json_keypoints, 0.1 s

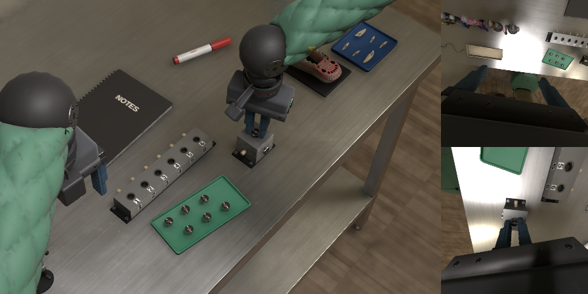R 686 -91 68, 0 0 -100, 91 41 0, 14. L 646 345 306, 0 0 -100, 0 -100 0, 110. Camera 152 577 1147, 41 -44 -80, -70 -72 4
{"right": {"points": [686.0, -90.5, 187.6, 670.8, -98.1, 67.6, 702.2, -84.0, 67.7]}, "left": {"points": [646.3, 345.5, 425.6, 646.1, 280.3, 305.7, 646.0, 410.3, 305.5]}}

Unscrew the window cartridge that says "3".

{"right": {"points": [685.4, -91.7, 187.0, 679.3, -99.3, 67.0, 692.2, -83.4, 67.1]}, "left": {"points": [646.1, 344.9, 425.7, 646.0, 279.9, 305.7, 645.9, 409.9, 305.8]}}
